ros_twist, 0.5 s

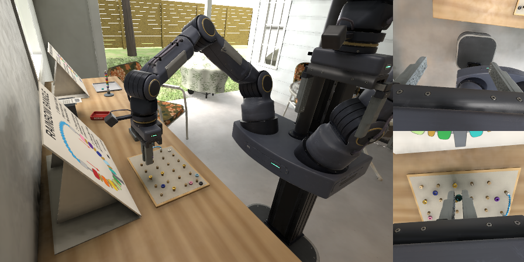R 591 -91 82, 0 0 -100, 4 -100 0, 12. L 341 244 305, 0 0 -100, 0 -100 0, 110. Base. Camera 765 431 466, -49 -74 -47, -85 53 5

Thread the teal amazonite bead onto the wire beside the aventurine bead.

right_twist: {linear: {x: -0.044, y: -0.214, z: 0.049}, angular: {x: 0.01, y: -0.02, z: -0.03}}
right_gripper: {position: 0.000}
left_twist: {linear: {x: 0.000, y: -0.001, z: 0.000}, angular: {x: 0.00, y: 0.00, z: 0.00}}
left_gripper: {position: 0.110}
cmd_vel: {linear: {x: 0.000, y: 0.000}, angular: {z: 0.000}}
